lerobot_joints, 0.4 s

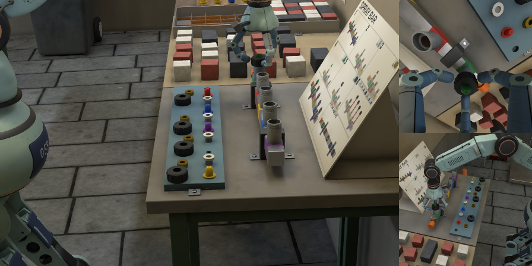R joints -18 47 63 -2 63 -88, 596 203 103, 0 1 -100, -30 95 1, 47, tips 0 -31 132, 27 16 133, -27 16 133. Torso joints 282. Base. Camera 447 -1407 647, -1 91 -41, 100 -1 -4
{"j1.pos": -18.3, "j2.pos": 46.9, "j3.pos": 62.9, "j4.pos": -2.3, "j5.pos": 62.7, "j6.pos": -88.3, "grip.pos": 33, "thumb_x.pos": 0.0, "thumb_y.pos": -31.4, "thumb_z.pos": 132.3, "index_x.pos": 27.2, "index_y.pos": 16.2, "index_z.pos": 132.6, "middle_x.pos": -27.4, "middle_y.pos": 15.9, "middle_z.pos": 132.6, "t1.pos": 282.2, "forward.pos": 0.0, "left.pos": 0.0, "turn_left.pos": 0.0}

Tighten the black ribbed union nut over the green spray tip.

{"j1.pos": -18.4, "j2.pos": 46.8, "j3.pos": 63.3, "j4.pos": -2.4, "j5.pos": 62.3, "j6.pos": -137.7, "grip.pos": 33, "thumb_x.pos": 0.0, "thumb_y.pos": -30.8, "thumb_z.pos": 132.3, "index_x.pos": 27.3, "index_y.pos": 16.2, "index_z.pos": 132.5, "middle_x.pos": -27.2, "middle_y.pos": 15.9, "middle_z.pos": 132.4, "t1.pos": 282.2, "forward.pos": -0.2, "left.pos": -0.1, "turn_left.pos": 0.0}
